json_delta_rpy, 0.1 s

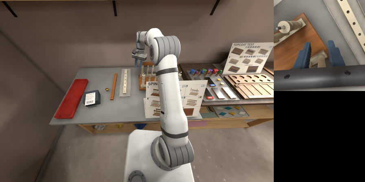R 650 194 217, -19 8 -98, 37 93 0, 32. Base. Camera -1 156 707, 62 5 -79, 8 -100 0

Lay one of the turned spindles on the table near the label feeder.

{"arm": {"position": {"x": 0.0, "y": -24.6, "z": 7.7}, "rotation": {"roll": 1.2, "pitch": 1.7, "yaw": -5.4}}}
